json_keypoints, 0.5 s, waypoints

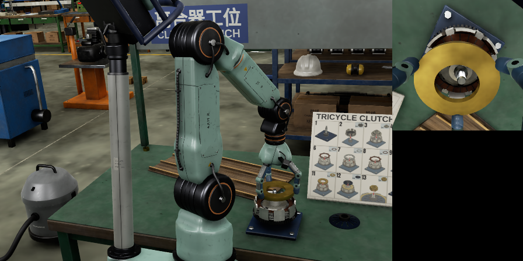R 229 -128 124, -1 0 -100, 0 100 0, 106, tips 0 -62 147, 53 30 147, -52 29 147. Base. Camera -992 -373 772, 87 35 -34, 35 -93 -7
{"arm": {"points": [230.2, -127.7, 244.0, 228.6, -190.5, 123.9, 228.7, -64.5, 124.1], "thumb": [0.0, -62.1, 146.8], "index": [53.4, 30.3, 146.6], "middle": [-51.7, 29.3, 146.6]}, "base": [0.0, 0.0, 0.000]}

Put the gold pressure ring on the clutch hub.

{"arm": {"points": [221.2, -127.1, 227.0, 219.7, -182.7, 107.0, 219.9, -71.6, 107.0], "thumb": [0.0, -51.2, 147.0], "index": [35.5, 22.0, 146.6], "middle": [-34.7, 21.2, 145.7]}}
